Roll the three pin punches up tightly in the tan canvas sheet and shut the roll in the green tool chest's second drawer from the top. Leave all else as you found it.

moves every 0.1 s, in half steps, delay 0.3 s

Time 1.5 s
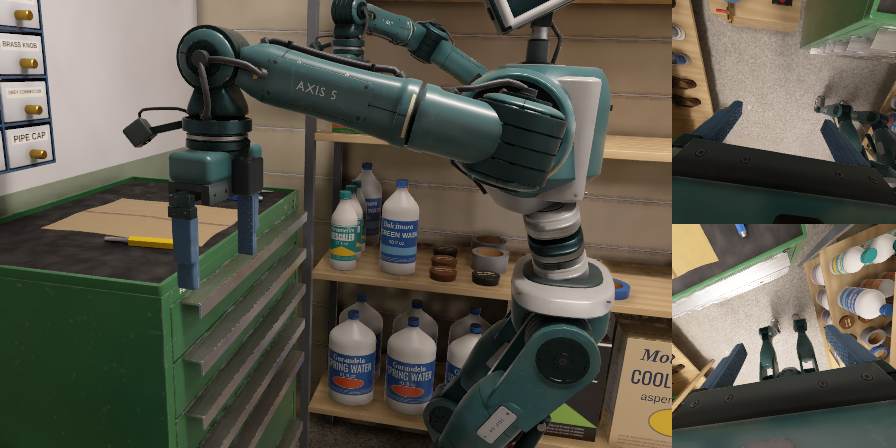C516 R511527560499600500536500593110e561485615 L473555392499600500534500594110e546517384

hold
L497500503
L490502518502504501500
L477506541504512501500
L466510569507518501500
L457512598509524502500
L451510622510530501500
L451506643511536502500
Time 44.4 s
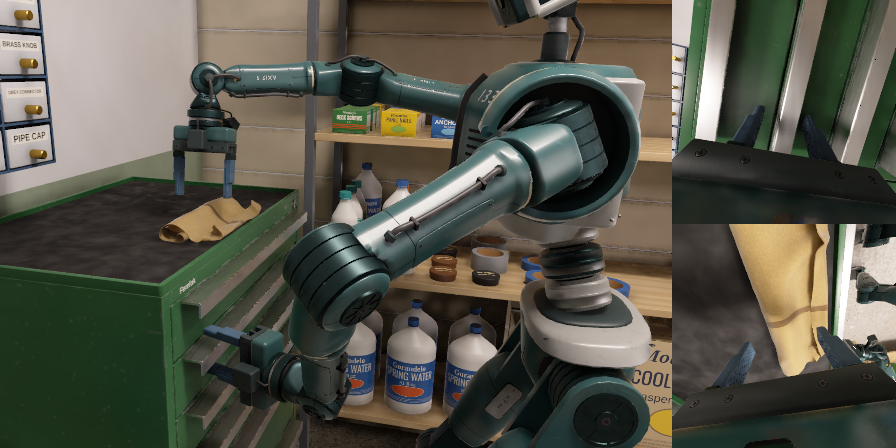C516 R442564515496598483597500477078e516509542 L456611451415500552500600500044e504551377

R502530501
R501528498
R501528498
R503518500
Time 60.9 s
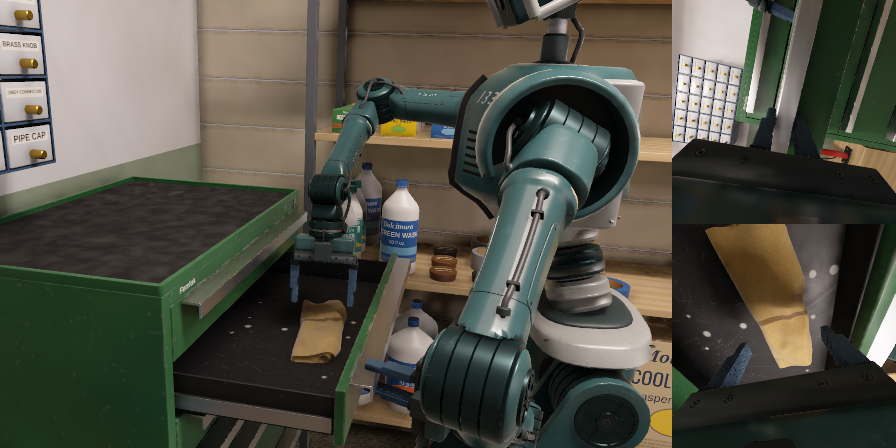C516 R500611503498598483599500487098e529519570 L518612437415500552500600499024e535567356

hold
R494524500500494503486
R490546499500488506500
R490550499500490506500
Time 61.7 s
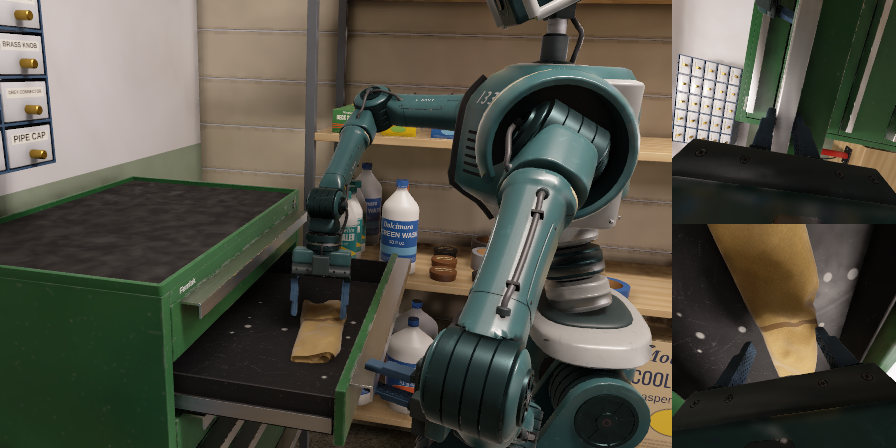C516 R499620503496598483600503493084e527524568 L518612437415500552500600499024e535567356

R500522500
R500514500
hold
hold
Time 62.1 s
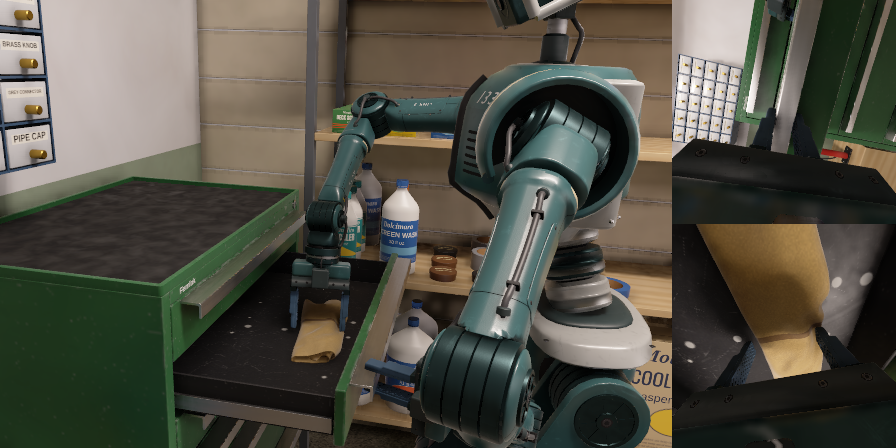C516 R498625503496598483600503494084e526527567 L518612437415500552500600499024e535567357

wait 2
R503506500502500501522
R507508501
R513508501
R518508500e508512509
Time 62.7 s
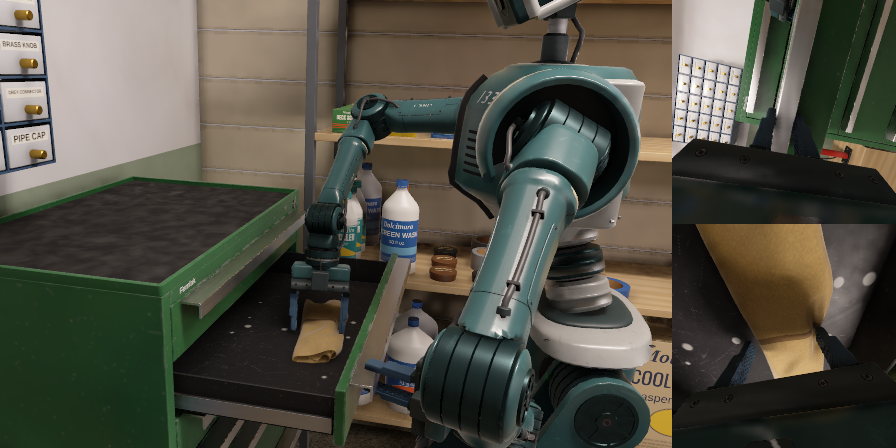C516 R498626503496598483600503493084e526528566 L518612437415500552500600499024e535567356

R520506499e512522513
R520508499e512520513
R518508500
R518508500
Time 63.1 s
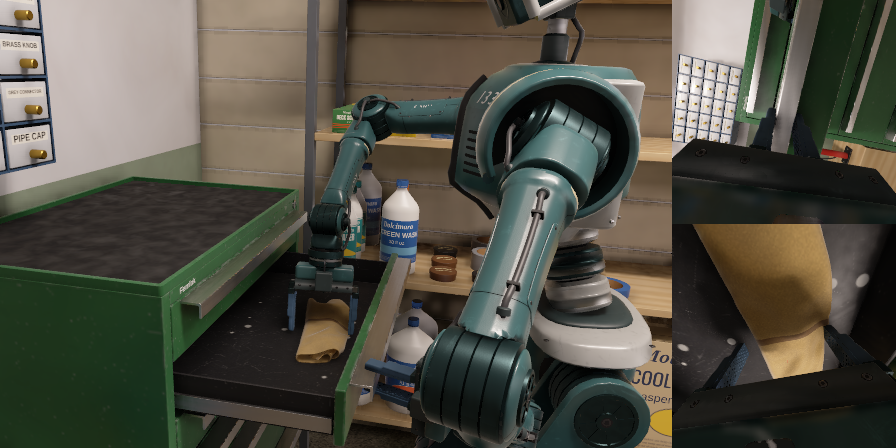C516 R501626503496598483600503494105e528529568 L518612437415500552500600499024e535567356

hold
R509508502
hold
hold
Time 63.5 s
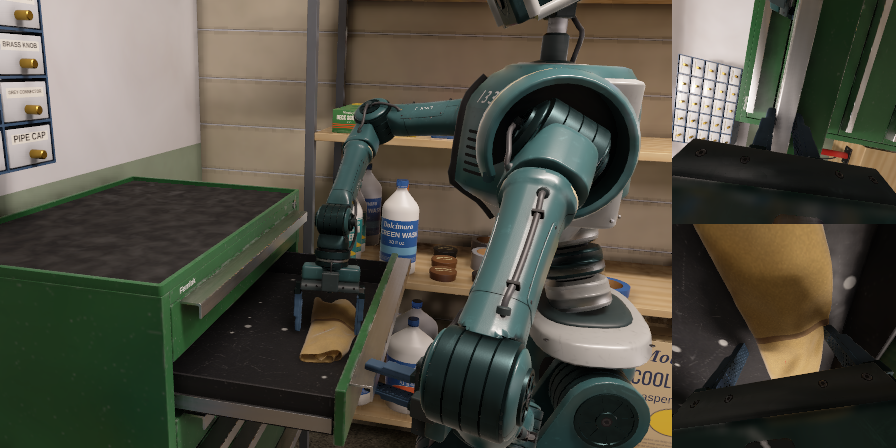C516 R504626502496598483600503494105e528530569 L518612437415500552500600499024e535567357

hold
R502502501500504500460
R500498500500506497460
R497498500500504497460
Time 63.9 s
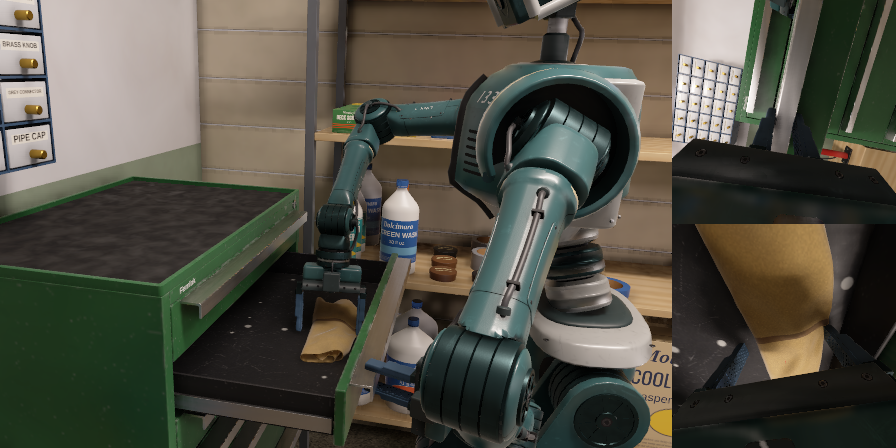C516 R504626502496598483600503494105e529530569 L518612437415500552500600499024e535567357

R497498500500502497460
R500504500498500499460
R500510500500500500460
R500512500500500500490
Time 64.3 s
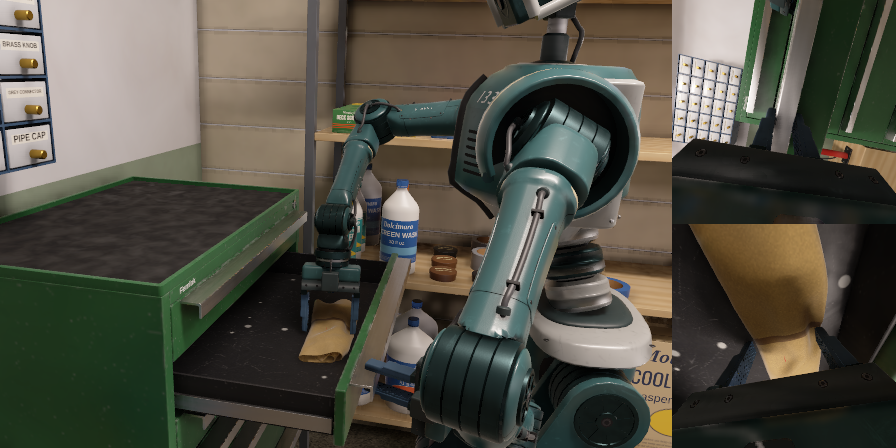C516 R504626503498599483600500491074e528530569 L518612437415500552500600499024e535567357

R499514502500500500490
R499514502500500500490
R499514502500500503490
R499514502500500503490
